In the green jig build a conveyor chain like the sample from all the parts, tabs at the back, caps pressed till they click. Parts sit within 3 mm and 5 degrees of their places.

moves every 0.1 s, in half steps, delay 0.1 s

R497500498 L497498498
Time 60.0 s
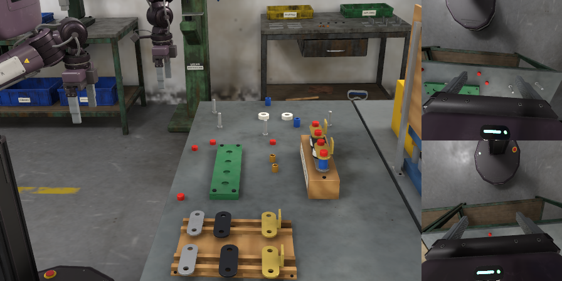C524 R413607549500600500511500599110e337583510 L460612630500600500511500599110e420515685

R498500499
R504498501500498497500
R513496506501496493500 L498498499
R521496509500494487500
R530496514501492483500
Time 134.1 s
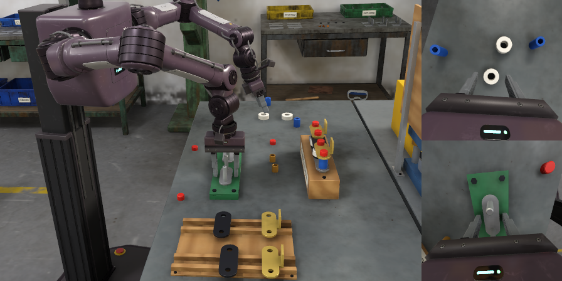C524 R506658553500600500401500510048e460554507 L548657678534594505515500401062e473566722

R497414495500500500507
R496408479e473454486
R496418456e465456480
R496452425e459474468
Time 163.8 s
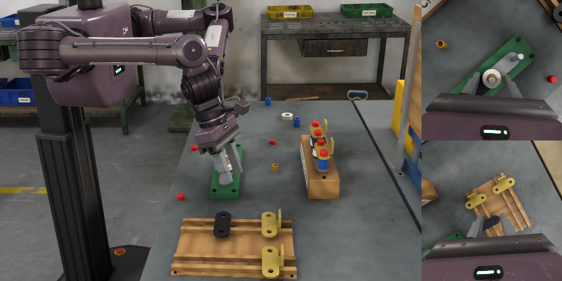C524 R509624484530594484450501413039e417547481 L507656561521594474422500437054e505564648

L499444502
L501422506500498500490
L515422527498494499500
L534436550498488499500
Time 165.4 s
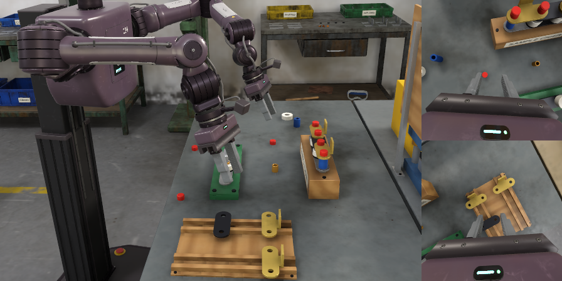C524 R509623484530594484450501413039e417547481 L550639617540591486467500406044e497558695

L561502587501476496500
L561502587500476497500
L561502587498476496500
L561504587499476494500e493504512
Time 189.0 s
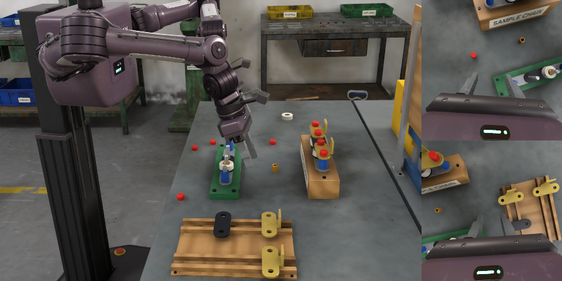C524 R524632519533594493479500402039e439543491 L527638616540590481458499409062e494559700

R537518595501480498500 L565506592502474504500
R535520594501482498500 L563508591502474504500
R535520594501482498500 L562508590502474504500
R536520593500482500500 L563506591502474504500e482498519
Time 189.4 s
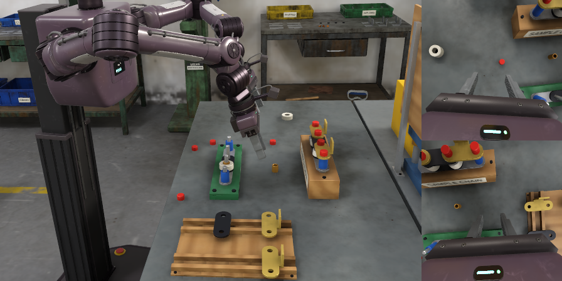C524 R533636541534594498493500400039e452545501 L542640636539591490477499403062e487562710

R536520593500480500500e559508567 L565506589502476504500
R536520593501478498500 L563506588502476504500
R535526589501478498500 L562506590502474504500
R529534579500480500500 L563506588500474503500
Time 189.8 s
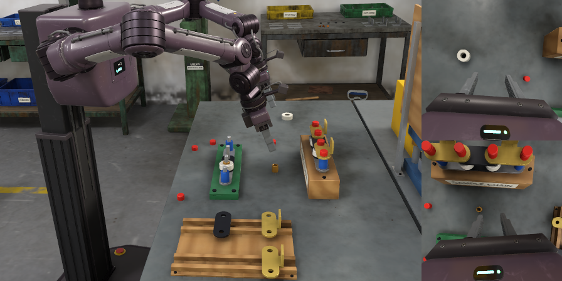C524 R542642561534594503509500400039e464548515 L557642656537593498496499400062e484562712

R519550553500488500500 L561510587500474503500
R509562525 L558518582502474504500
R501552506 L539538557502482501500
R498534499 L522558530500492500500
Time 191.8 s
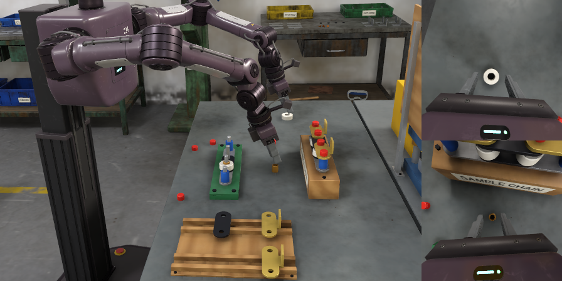C524 R545656568534594505515500401039e469557522 L570657674534594504514500401062e487567710

R497522498
R498532499
R497532500
R496522499
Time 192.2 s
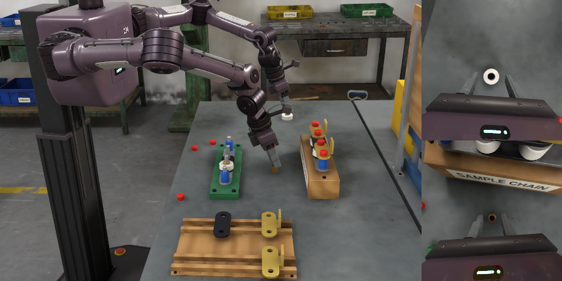C524 R545662568533594505515500401039e470561523 L570657674534594505514500401062e487567710

R497512498
hold
hold
R498496499501498498461
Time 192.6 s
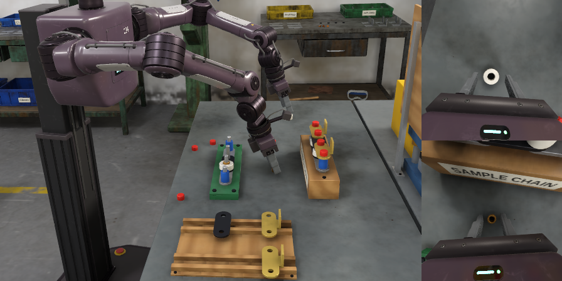C524 R545665568533594505515500401039e470562523 L570657674534594505514500401062e487567710

hold
R497498498
hold
hold
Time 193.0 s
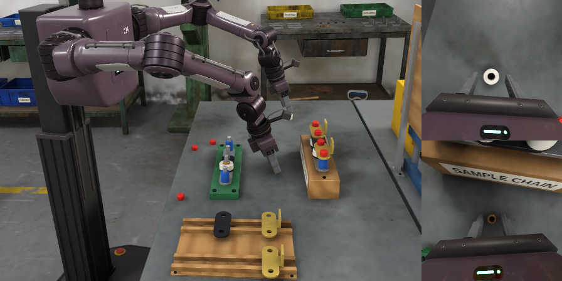C524 R545664568534594506515500401035e470562522 L570657674534594505514500401062e487567710

hold
hold
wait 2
R498490499
R497476500
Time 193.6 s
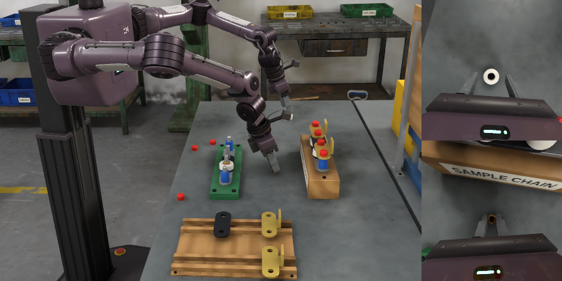C524 R545664568534594506515500401017e470562522 L570657674534594505514500401062e487567710

R492450501
R483428502e491456493
R460422509500498500500e484448485
R432432518499492502500e477452477
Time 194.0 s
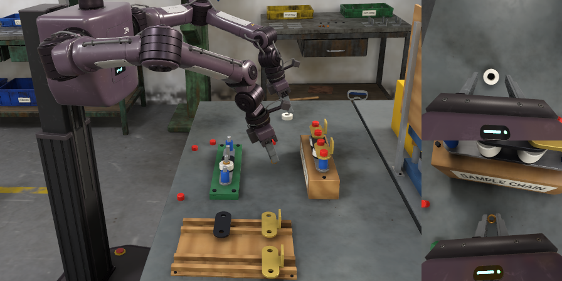C524 R542652569534594506516500401017e467552519 L570657674534594504514500401062e487567710

R416442523500490500500
R410448523500490500500
R407450524499490502500
R407454524499490502500
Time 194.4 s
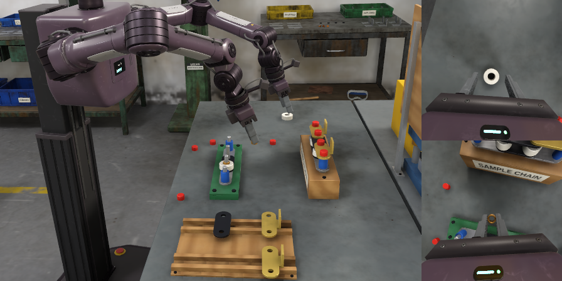C524 R524640574534594508523500403017e460544512 L570657674534594505514500401062e487567710

R423484520500492500500
R444524517502494501500e501506498
R467542510
R488536503
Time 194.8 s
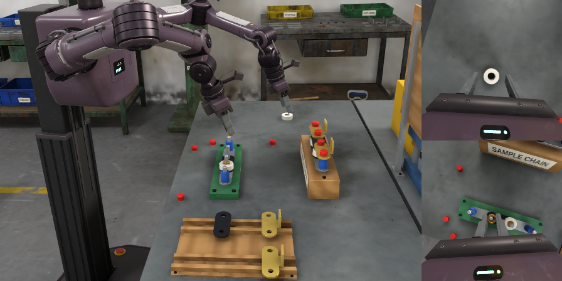C524 R510639578533594510528500404017e459543510 L570657674534594504514500401062e487567709

R496522499
R497508498
hold
hold
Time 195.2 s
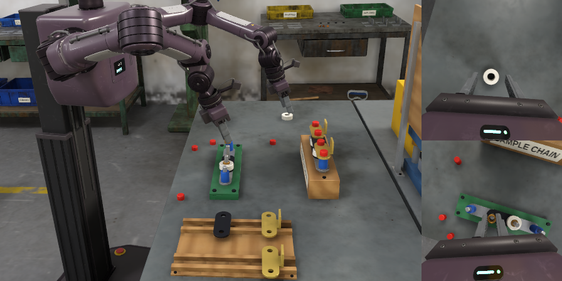C524 R509644578533594510528500404017e460545510 L570657674534594505514500401062e487567710

R498504499
R498510499
R498512499
R498510499
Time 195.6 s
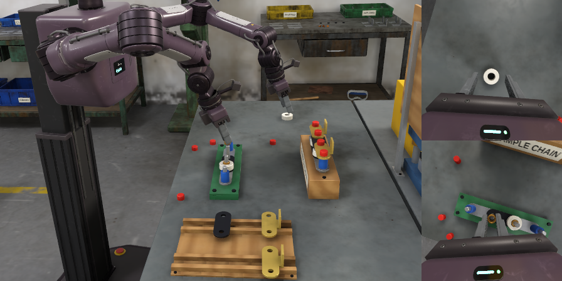C524 R509645578533594510528500404017e460546510 L570657674534594504514500401062e487567709

R496508499
R496508499
hold
R498502499
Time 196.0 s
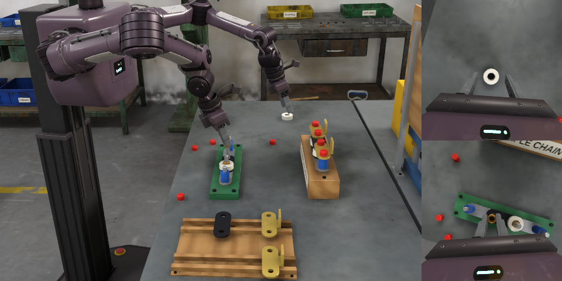C524 R509647578533594510528500404017e461547511 L570657674534594505514500401062e487567709

hold
hold
R496506499 L498504499
R496514499 L498512499
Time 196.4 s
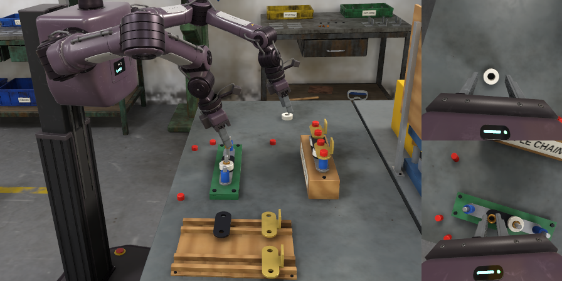C524 R509648578533594510528500404017e461548511 L570657674534594504514500401062e487567709

R498526499 L496524499
R498532499 L496530499
R498528499 L497528500e513502487
R498518499 L498516499e509500489
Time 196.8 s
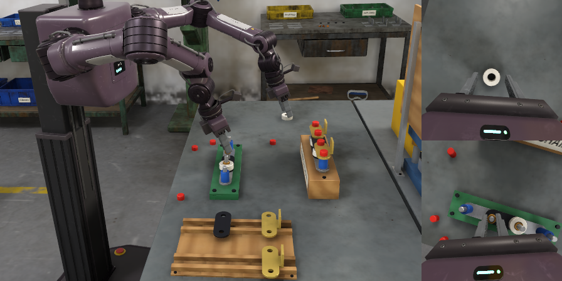C524 R509654579533594510528500404017e463552511 L570663674534594505514500401062e488569708

R497512498 L498504499501498498500
R496508499
L497498498500500500500
hold
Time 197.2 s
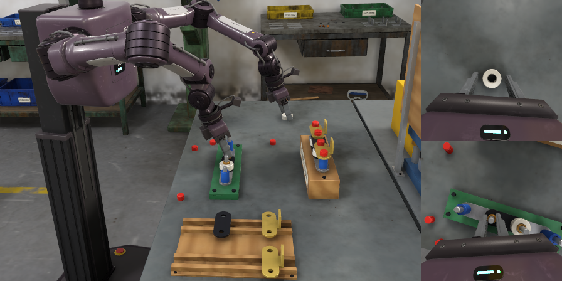C524 R509656578533594510528500404017e463553512 L570665674534594505515500401062e489569708

hold
R498500499500500500513 L497498500500500500460
L497496500500500500460
L497496500500500500460
hold
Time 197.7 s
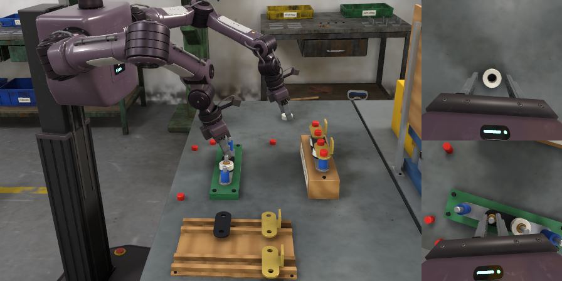C524 R509656578533594510528500404017e463553512 L570665674534594505515500401052e489569708

L498498499500500500460
L498498499500500500460
R497496500 L497496498
R497484500 L497484498
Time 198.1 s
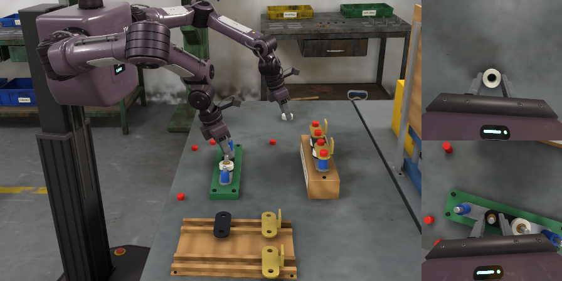C524 R509657579533594510528500404030e463553512 L570665674533594505515500401041e489569708

R498466499 L497468498
R497438498 L490444490501502498500
R495420493500502500524e479452494 L481428475501504498500
R495426481502510501500 L467436448500514500500
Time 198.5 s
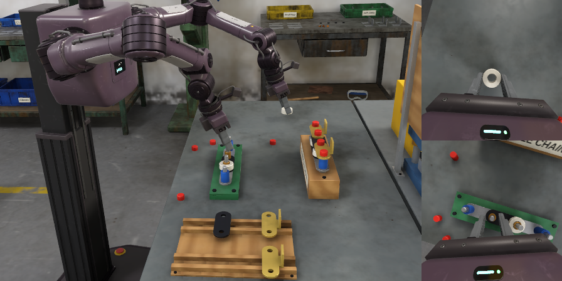C524 R509644578533594510527500404030e460546510 L569654672535594505513500401041e487566710

R494446465500520503500 L451458423502522501500
R496474451501528506500 L444474410502524501500
R497492446502534507500 L442480406499526502500e510486487
R495500445502538507500 L441482407499526502500
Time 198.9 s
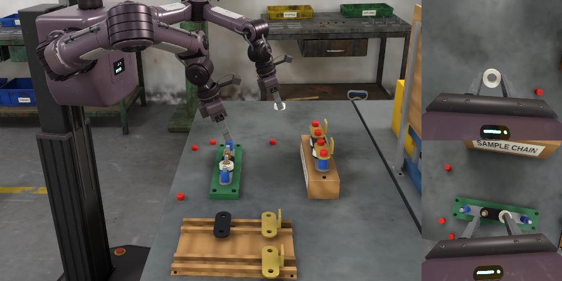C524 R509637569531595504508502400054e455542505 L557647654534594499495500400041e487563709

R492502443499538507500 L441480410500524500500
R492504443499536507500 L440480409500524500500
R492502443502536507500 L440480409500526500500
R493502441502536507500 L441480407500526500500
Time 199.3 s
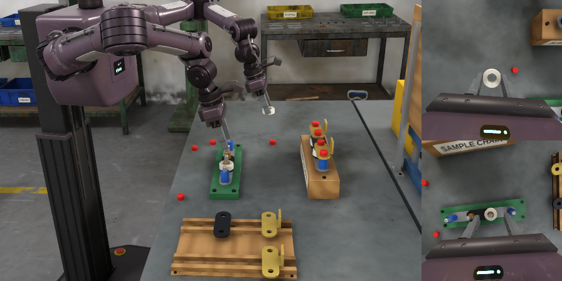C524 R508638556526597497479503402054e452544501 L545643634534594492476500403041e491561704

R493504441501536506500 L441480407500524500500
R492504443501536506500e489502489 L442480408499524502500e528484448
R492502443501538508500 L441482410499524502500e529482444
R493500444501538508500 L441480410500524500500e530486437
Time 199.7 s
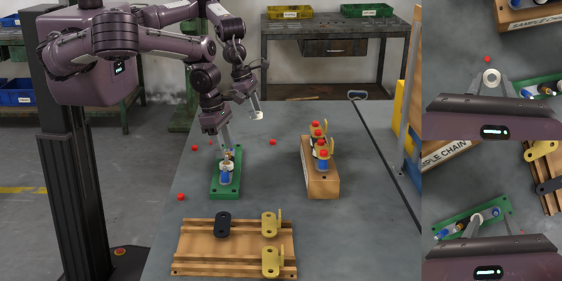C524 R506639544519598492453502412054e448544497 L532639613531594486459500409041e497558694

R493502444501536506500 L440480409500526500500e528488433
R492504445503536505500 L440480409500526500500e525486430
R491504444505536504500 L440480409500524500500
R492502445505536504500 L440482409500524500500
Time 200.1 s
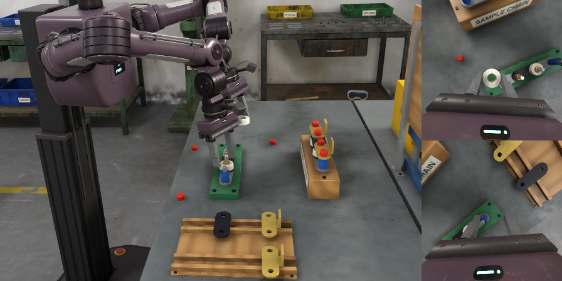C524 R505640531512599490430501429054e444546493 L519635593528594481442500418041e503555678

R493502448506536502500 L442490416500524500500
R493502448506536502500 L456518437499520502500
R494500447505536504500 L471546459497512500500
R497500449505536504500 L486548482
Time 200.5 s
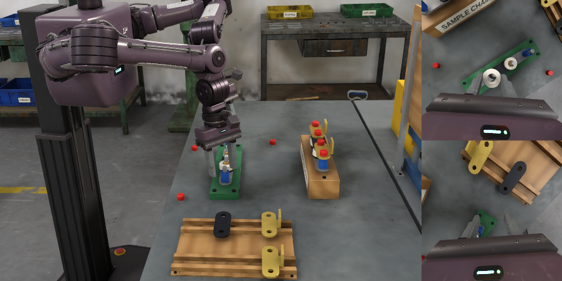C524 R504640519507599492413502451054e439549489 L509639578525594477431500427041e505557665

R496502451506536502500 L496534499
R493502451506538502500 L499518504500500500500
R491502450506538502500e488502493
R493500448506536502500e489502494
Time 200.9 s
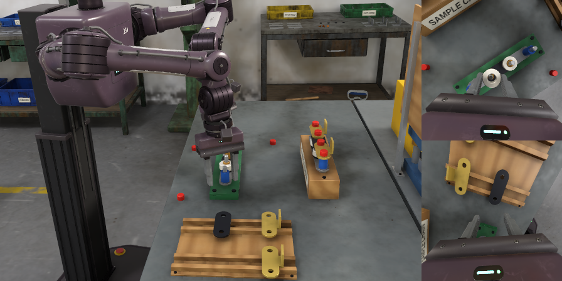C524 R503641507503600495402502478054e434551486 L509644578525594477431500428041e506560664

R494502449506536502500
R495508455506536502500
R497516462505534504500
R498536470503522502500
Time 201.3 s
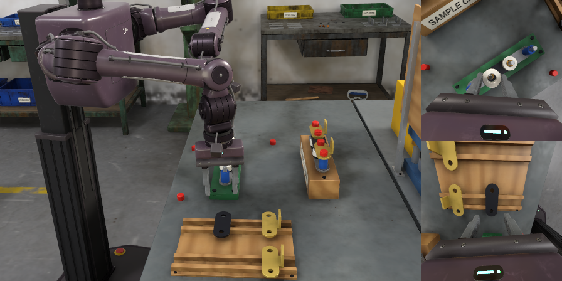C524 R502644497500600500400500505054e432553484 L509644578525594477431500428041e506560664

R498556480500510500500
R497552490
R498534499
R498516503 L498498503
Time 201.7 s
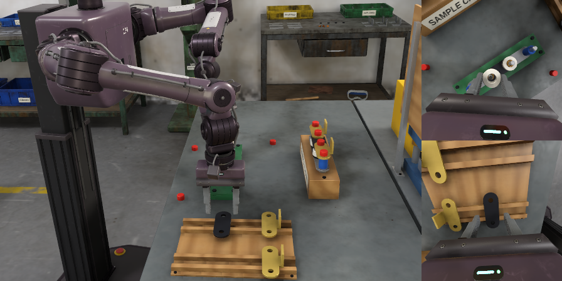C524 R502654494500600500400500510054e433558484 L509644578525594477431500428041e506560664

R498504503500500500500
hold
hold
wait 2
R499496504 L499500504
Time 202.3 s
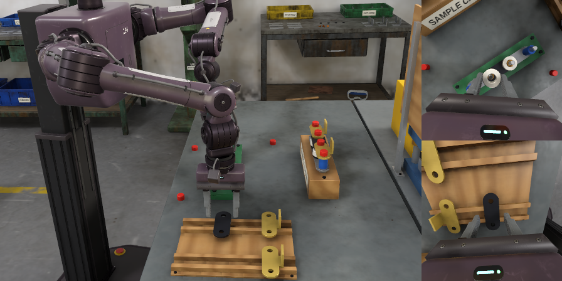C524 R502655494500600500400500510054e434558484 L509644578525594477431500428041e506560664

R498496506
L499500504
hold
R499498502 L498498503
hold
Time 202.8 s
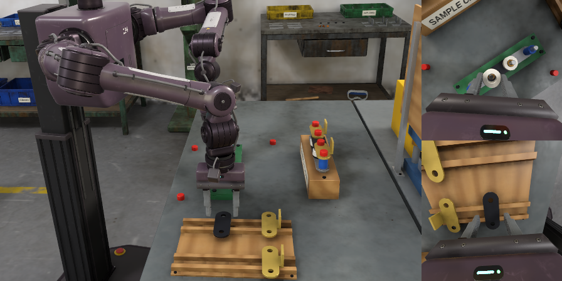C524 R502655494500600500400500510054e434558484 L509644578525594477431500428041e506560664

L498500503
L499506504
L499514504
L498520503
L499524502e501506496
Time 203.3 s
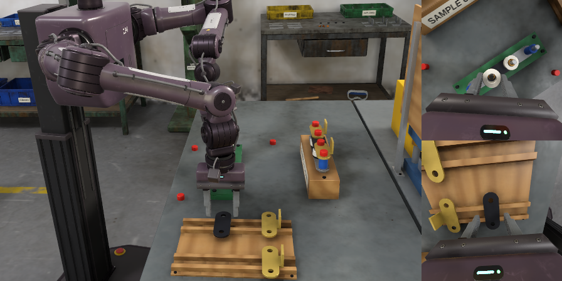C524 R502655494500600500400500510054e434558484 L509646579525594477431500428041e506561664

L499526502e501508496
L499522502
L498518503
L498510503
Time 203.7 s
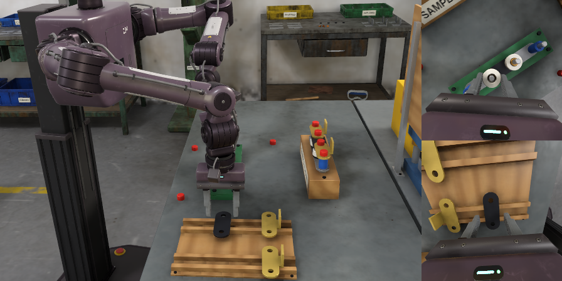C524 R502655494500600500400500510054e434558484 L509652578525594477431500428041e506563663

L498504503
hold
hold
R498506506 L499504502
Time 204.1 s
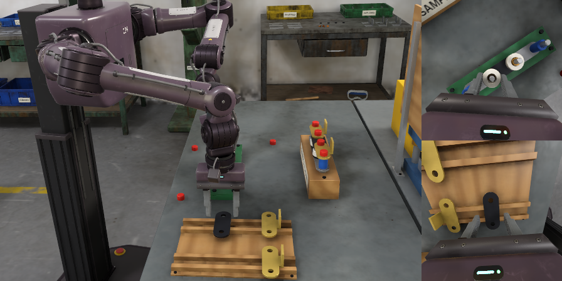C524 R502655494500600500400500510054e434558484 L509653579525594477431500428041e506564664

R498514509 L499510502
R499526507 L499514502
R499534504 L498512503
R498530503 L499510502
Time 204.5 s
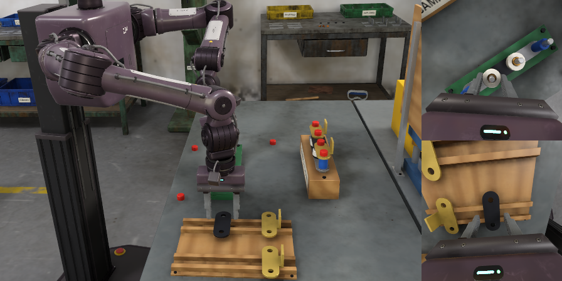C524 R502660495500600500400500510054e435561484 L509655579525594477431500428041e506565663

R499518502 L499506502
R499508502
hold
hold
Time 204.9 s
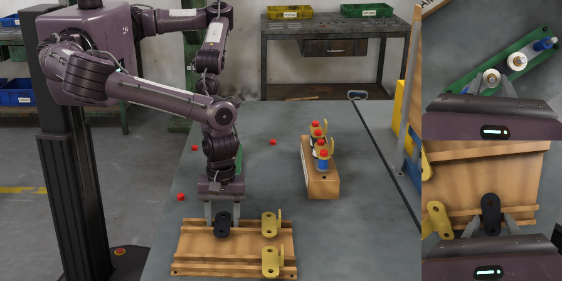C524 R502664495500600500400500510054e436562485 L509657578525594477431500428041e506566663

R498498503500500500460 L498500503500500500513
R498498503500500500460
R499498502500500500460
hold
hold
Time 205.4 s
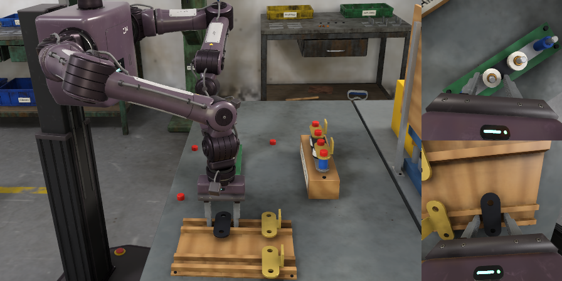C524 R502664495500600500400500510042e436562485 L509657579525594477431500428054e506566663

R498496503500500500460
R498494503500500500490 L499496502
R498484503498500499490 L499486502
R499468504498500499490 L499468502
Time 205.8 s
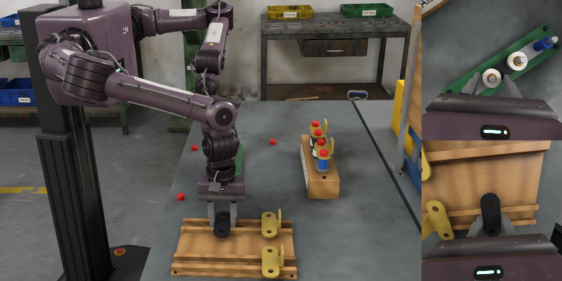C524 R502662495500600500400500510039e435561484 L509656578525594477431500428054e506565663

R500442513e496472502 L499442502
R500424528e499466504 L501420508500498500487
R501434560e514476511 L512416530500492500500
R503456589e529484518 L526424551500486500500
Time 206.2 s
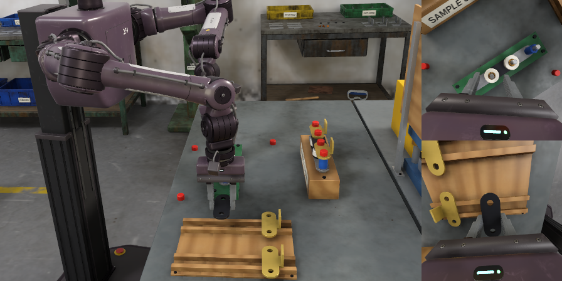C524 R503649502501600500400501510039e434556485 L510640581525594477433500426054e505558667

R507472605e537482524 L540448575500480500500
R510476607e545474533 L548470591500476500500e479474572
R508476606e547474537 L550478595500474500500e473470573
R505476606e549482538 L550478595500476500500e470482570
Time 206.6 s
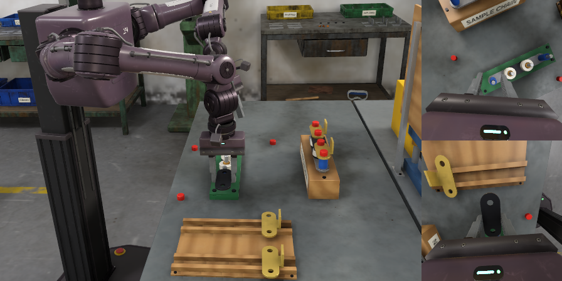C524 R505644525500600499400500510039e443551491 L520632599529594482447500415041e500551683

R504476605e549484544 L548478594500476500500
R505478603e550474553 L548478594500474500500
R507478605e548474558 L548480594501472498500e468494556
R507478605e548484561 L548478594501470498500e467486545
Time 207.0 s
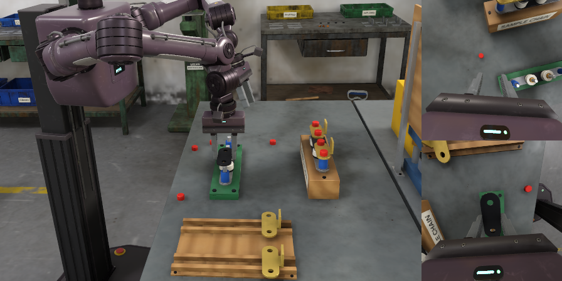C524 R506640548500600499400500510039e453545502 L531628620532594487464500407041e493550699

R507478605e546480567 L545478589500470500500e469492539
R506486599e541478571 L539480579500474500500e475494531
R503516577e537500557 L528486558503482500500e482488519
R501544547e531524538 L517490534503490500500e491490505
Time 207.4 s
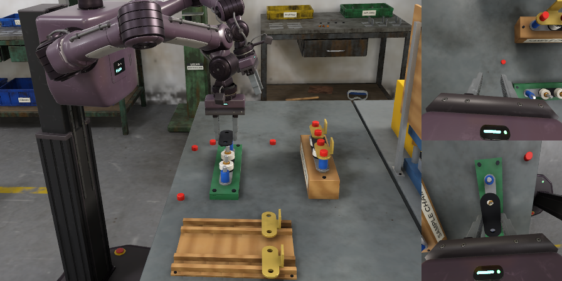C524 R508638569500600499400500510039e463543516 L540624637534594493482499402041e486548707

R498548519e521528519 L507494513e497496500
R499534502e511520506 L500498500500498500500
R497516498e506512502 L497498498
Re503504502
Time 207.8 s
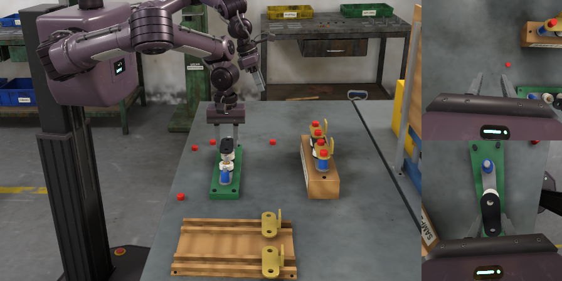C524 R508647571500600500400500510039e465547518 L542623638533594494485500401041e485547707

hold
R497498500
hold
hold
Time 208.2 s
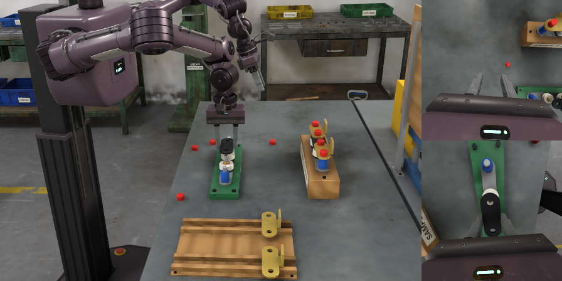C524 R508647571500600499400500510039e465547518 L542624639534594494485500401041e485547707

R497498495 L497498495
R497500495 L495496493
hold
R497498498
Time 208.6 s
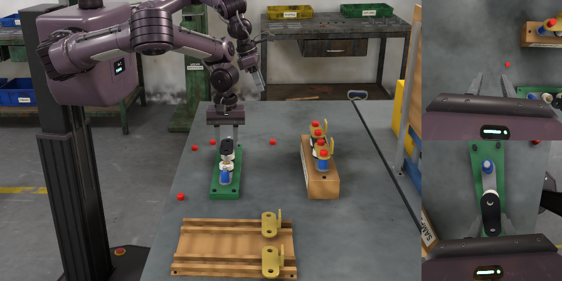C524 R508647571500600500400500510039e465547518 L541623638534594494484500401041e486547707

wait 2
R497504500
R498510499
R498512499
R498510499
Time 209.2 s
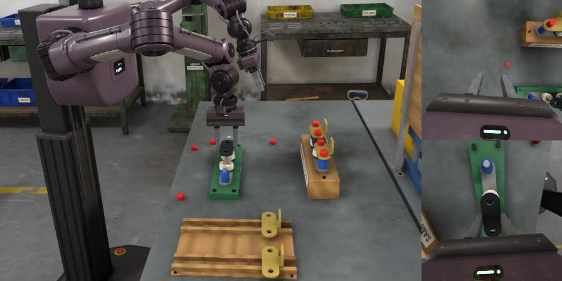C524 R508649571500600500400500510039e466548518 L541623638534594494485500401041e486547707

R498508499
R497508498
hold
hold
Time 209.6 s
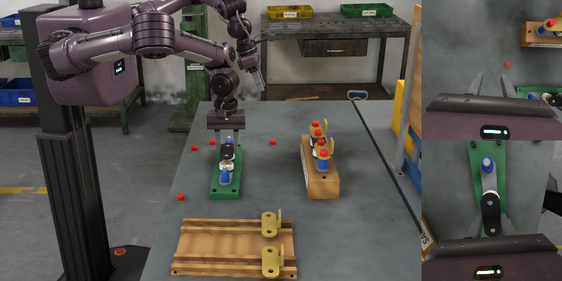C524 R508651571500600500400500510039e466549518 L541623638534594494485500401041e486547707

R497498500
hold
hold
R497504498
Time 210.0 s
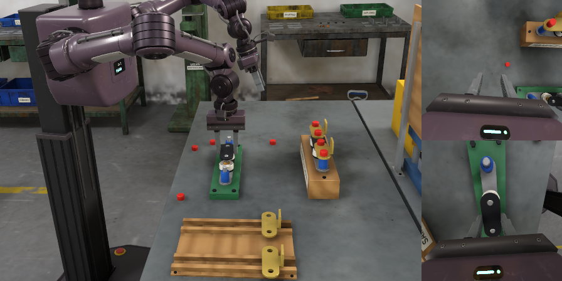C524 R508651571500600500400500510039e466549518 L541623638534594494485500401041e486547707

R497508498
R498510499
R498510499
R498508499
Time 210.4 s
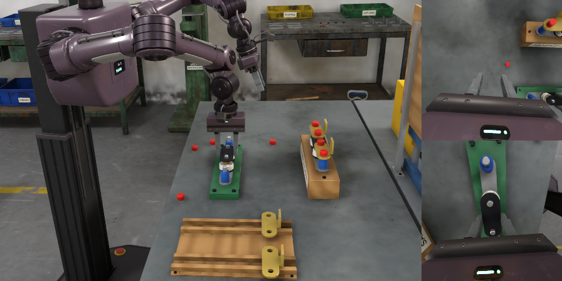C524 R508653571500600499400500510039e467551519 L541623638534594494485500401041e486547707

R497506498500500500513
R497504498
hold
hold
